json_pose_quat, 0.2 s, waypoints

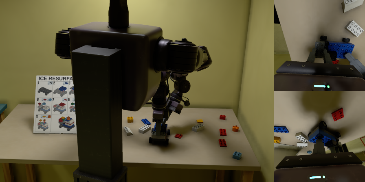R 470 -36 70, -49 30 -82, -52 -85 0, 0. L 362 -50 74, 0 0 -100, 97 24 0, 25. Base. Camera -1030 -530 852, 86 36 -36, 39 -92 0
{"right": {"position": [0.470, -0.036, 0.070], "rotation": [0.080, -0.918, 0.259, 0.291], "gripper": 0.000}, "left": {"position": [0.362, -0.050, 0.074], "rotation": [0.000, -0.615, -0.788, -0.001], "gripper": 0.025}, "base": [0.000, 0.000, 0.000]}

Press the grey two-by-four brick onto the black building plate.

{"right": {"position": [0.468, -0.035, 0.067], "rotation": [0.080, -0.918, 0.257, 0.290], "gripper": 0.001}, "left": {"position": [0.363, -0.052, 0.072], "gripper": 0.000}}
